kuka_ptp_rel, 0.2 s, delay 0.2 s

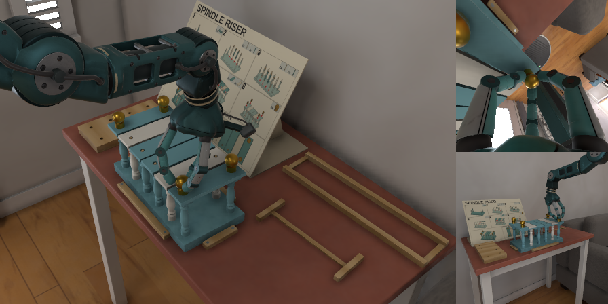R joints -81 45 35 3 -68 169, 165 470 165, 1 -45 -89, 2 -89 45, 25, tips 0 -21 152, 18 10 152, -17 10 153. Torso joints 823. Base. Camera 609 -45 763, -44 65 -62, 82 57 1

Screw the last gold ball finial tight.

PTP_REL {A1 -1.42, A2 -3.89, A3 7.58, A4 3.58, A5 -7.20, A6 -22.66}
GRIP(31.6)
SET_thumb({thumb_x 0.0, thumb_y -1.5, thumb_z 0.1})
SET_index({index_x 2.1, index_y 0.6, index_z 0.3})
SET_middle({middle_x -2.3, middle_y 0.8, middle_z 0.3})
